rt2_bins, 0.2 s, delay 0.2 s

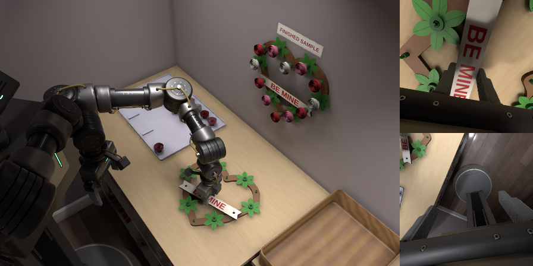R 316 21 418, 0 0 -100, 0 -100 0, 110. L 554 273 36, 0 -1 -100, 37 93 -1, 37. Base. Camera 700 -454 1190, -16 67 -72, 98 22 -2

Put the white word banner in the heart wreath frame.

0 128 128 128 128 128 128 0 128 128 124 128 128 128 255 128 128 128
